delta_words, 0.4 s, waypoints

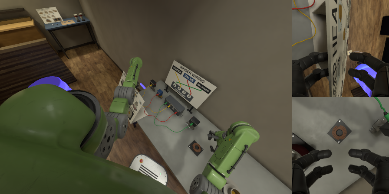R 437 695 136, 0 100 0, 17 0 99, 31, tips 18 -24 131, 18 23 131, -18 24 131, -18 -24 130. L -143 660 583, -28 95 -17, -82 -32 -47, 33, tips 19 24 130, 18 -25 130, -18 -24 130, -18 24 130. Base. Camera 875, 0 80 60, 100 0 0

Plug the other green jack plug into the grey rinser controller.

R right 0 open 1t500500500i500499500m500500500r500500500 L left 6 down 11 near 3 tipleft 1 close 13t500494498i500513496m500512496r500488496 B500500500
